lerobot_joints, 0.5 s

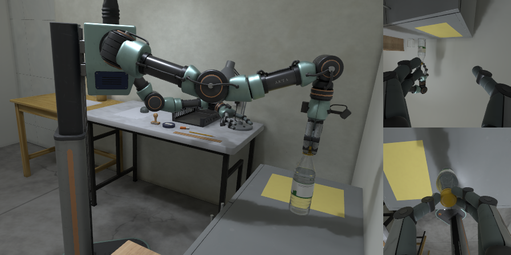R joints 65 31 42 13 -110 109, 611 -536 1051, -1 0 -100, -69 -73 1, 20, tips 0 -19 144, 12 15 146, -12 22 147. L joints 29 -3 65 -110 72 10, 647 1 963, 31 -91 -26, 95 32 0, 90, tips 0 54 146, 12 -53 147, -12 -52 147. Torso joints 747. Camera 30 -1219 1342, 28 92 -29, 96 -27 5
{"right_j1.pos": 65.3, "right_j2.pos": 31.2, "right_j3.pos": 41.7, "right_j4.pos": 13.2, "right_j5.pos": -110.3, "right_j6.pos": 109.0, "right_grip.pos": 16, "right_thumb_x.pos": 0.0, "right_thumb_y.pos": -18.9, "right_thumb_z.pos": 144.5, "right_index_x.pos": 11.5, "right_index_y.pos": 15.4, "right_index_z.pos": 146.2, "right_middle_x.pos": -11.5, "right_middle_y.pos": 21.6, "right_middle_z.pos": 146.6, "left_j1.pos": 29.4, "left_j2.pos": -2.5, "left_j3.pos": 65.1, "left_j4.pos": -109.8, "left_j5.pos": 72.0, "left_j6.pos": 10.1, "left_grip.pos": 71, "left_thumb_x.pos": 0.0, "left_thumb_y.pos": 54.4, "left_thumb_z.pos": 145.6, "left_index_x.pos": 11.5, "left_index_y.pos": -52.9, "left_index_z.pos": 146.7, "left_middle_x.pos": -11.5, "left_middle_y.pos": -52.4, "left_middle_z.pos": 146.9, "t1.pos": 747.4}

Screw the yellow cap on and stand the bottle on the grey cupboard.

{"right_j1.pos": 56.8, "right_j2.pos": 45.4, "right_j3.pos": 48.3, "right_j4.pos": 25.1, "right_j5.pos": -112.3, "right_j6.pos": 111.9, "right_grip.pos": 4, "right_thumb_x.pos": 0.0, "right_thumb_y.pos": -1.1, "right_thumb_z.pos": 136.6, "right_index_x.pos": 11.5, "right_index_y.pos": 6.6, "right_index_z.pos": 143.2, "right_middle_x.pos": -11.5, "right_middle_y.pos": 1.6, "right_middle_z.pos": 138.6, "left_j1.pos": 29.4, "left_j2.pos": -2.4, "left_j3.pos": 65.0, "left_j4.pos": -109.6, "left_j5.pos": 72.0, "left_j6.pos": 10.0, "left_grip.pos": 72, "left_thumb_x.pos": 0.0, "left_thumb_y.pos": 54.6, "left_thumb_z.pos": 145.6, "left_index_x.pos": 11.5, "left_index_y.pos": -53.4, "left_index_z.pos": 146.7, "left_middle_x.pos": -11.5, "left_middle_y.pos": -52.8, "left_middle_z.pos": 146.8, "t1.pos": 747.6}
